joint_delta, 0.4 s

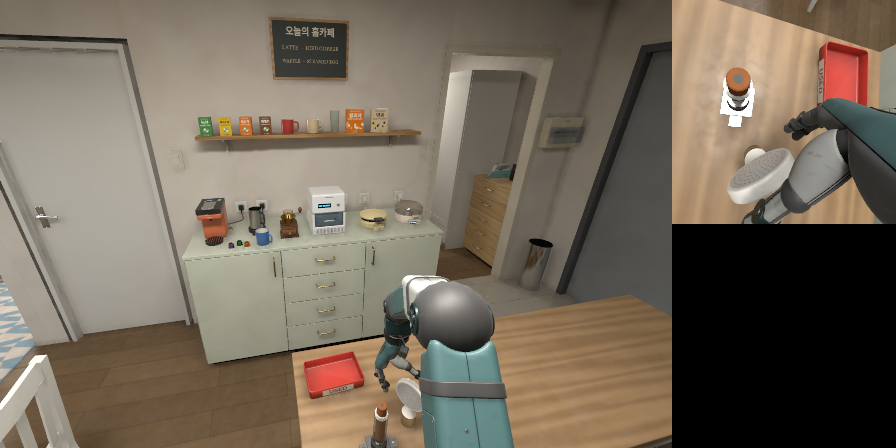R joints 15 39 93 48 -70, 539 -158 149, -35 -49 -80, 47 65 -60, 96, tips 15 -12 123, 21 106 124, 4 106 125. Torso joints 748. Base. Camera 30 151 856, 90 -21 -39, -23 -97 0

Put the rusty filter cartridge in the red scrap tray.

R476480480539497500t500499500i500500500m500501500 B500500500
